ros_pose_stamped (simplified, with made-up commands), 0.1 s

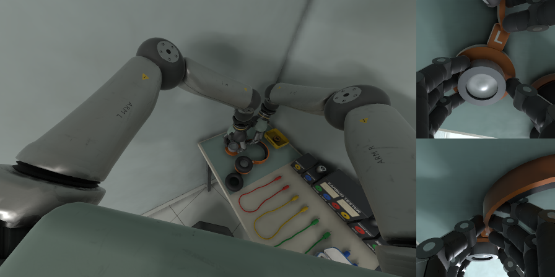R 613 -104 26, -34 30 -89, -66 -75 0, 0, tips 0 -8 144, 23 14 143, 0 8 146, -23 9 145. L 552 -39 38, -1 1 -100, -67 -75 0, 50, tips 0 31 144, 23 -25 146, 0 -37 147, -23 -29 147. Base. Camera 129 14 625, 60 12 -79, 19 -98 0
right_pose: {position: {x: 0.6127, y: -0.1038, z: 0.0261}, orientation: {x: -0.908, y: 0.346, z: 0.220, w: 0.083}}
right_gripper: {position: 0.0000}
right_thumb: {thumb_x: 0.0000, thumb_y: -0.0083, thumb_z: 0.1435}
right_index: {index_x: 0.0230, index_y: 0.0138, index_z: 0.1432}
right_middle: {middle_x: 0.0000, middle_y: 0.0079, middle_z: 0.1462}
right_ring: {ring_x: -0.0230, ring_y: 0.0093, ring_z: 0.1453}
left_pose: {position: {x: 0.5523, y: -0.0390, z: 0.0381}, orientation: {x: -0.935, y: 0.356, z: 0.005, w: 0.004}}
left_gripper: {position: 0.0500}
left_thumb: {thumb_x: 0.0000, thumb_y: 0.0306, thumb_z: 0.1439}
left_index: {index_x: 0.0230, index_y: -0.0254, index_z: 0.1458}
left_middle: {middle_x: 0.0000, middle_y: -0.0371, middle_z: 0.1470}
left_ring: {ring_x: -0.0230, ring_y: -0.0290, ring_z: 0.1469}
base: {forward: 0.0000, left: 0.0000, turn_left: 0.000}

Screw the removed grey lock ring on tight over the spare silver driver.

right_pose: {position: {x: 0.6138, y: -0.1045, z: 0.0228}, orientation: {x: -0.910, y: 0.344, z: 0.217, w: 0.084}}
right_thumb: {thumb_x: 0.0000, thumb_y: 0.0199, thumb_z: 0.1263}
right_index: {index_x: 0.0230, index_y: 0.0000, index_z: 0.1370}
right_middle: {middle_x: 0.0000, middle_y: -0.0159, middle_z: 0.1325}
right_ring: {ring_x: -0.0230, ring_y: -0.0074, ring_z: 0.1374}
left_pose: {position: {x: 0.5508, y: -0.0398, z: 0.0386}, orientation: {x: -0.933, y: 0.359, z: 0.008, w: 0.002}}
left_gripper: {position: 0.0510}
left_thumb: {thumb_x: 0.0000, thumb_y: 0.0316, thumb_z: 0.1439}
left_index: {index_x: 0.0230, index_y: -0.0246, index_z: 0.1454}
left_middle: {middle_x: 0.0000, middle_y: -0.0374, middle_z: 0.1460}
left_ring: {ring_x: -0.0230, ring_y: -0.0300, ring_z: 0.1469}
base: {forward: 0.0000, left: 0.0002, turn_left: 0.000}
